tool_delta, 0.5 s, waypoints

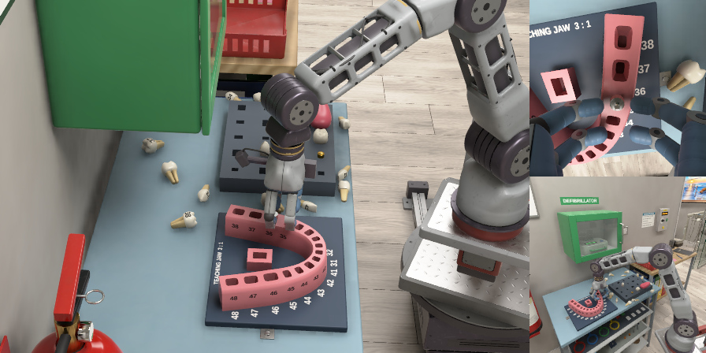R 61 1037 1249, 0 100 0, 17 0 99, 27, tips 18 -22 130, 18 21 131, -18 20 130, -18 -20 130. Base. Camera 1100, 2 60 80, 100 -3 0

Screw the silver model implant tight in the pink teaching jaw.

R510516500500500367501t500500500i500501501m500500500r500500500 B500500500
